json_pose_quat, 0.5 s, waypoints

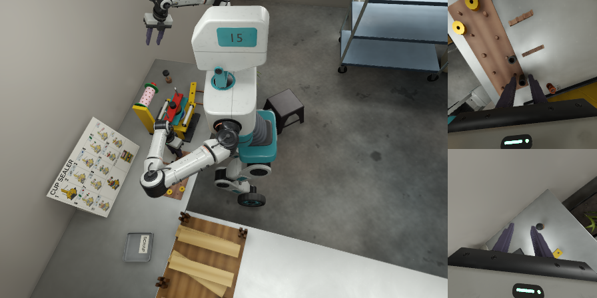R 483 -382 312, 50 0 -87, -75 -50 -43, 46. L 345 145 38, 0 0 -100, 89 -45 0, 34. Base. Camera -50 710 1209, 11 -45 -89, -99 -6 -9
{"right": {"position": [0.483, -0.382, 0.312], "rotation": [0.128, -0.835, 0.486, -0.225], "gripper": 0.046}, "left": {"position": [0.345, 0.145, 0.038], "rotation": [0.000, -0.850, -0.526, -0.003], "gripper": 0.034}, "base": [0.000, 0.000, 0.000]}

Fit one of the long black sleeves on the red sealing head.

{"right": {"position": [0.483, -0.381, 0.311]}, "left": {"rotation": [0.001, -0.851, -0.525, -0.002], "gripper": 0.000}}
